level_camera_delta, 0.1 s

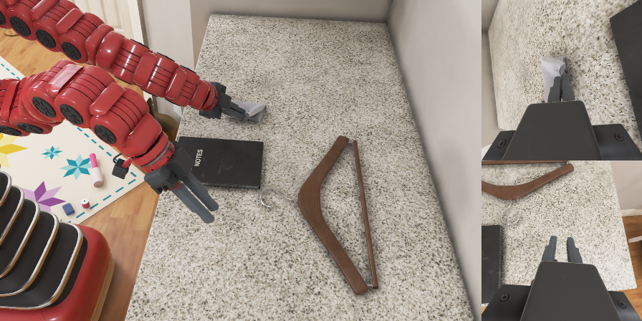R -48 632 508, 57 81 -14, -25 1 -97, 17. L 8 731 911, 56 69 46, -17 64 -75, 2. Camera 757, 1 70 71, 100 -1 0

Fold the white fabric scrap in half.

R500500500 L500502501500500500515
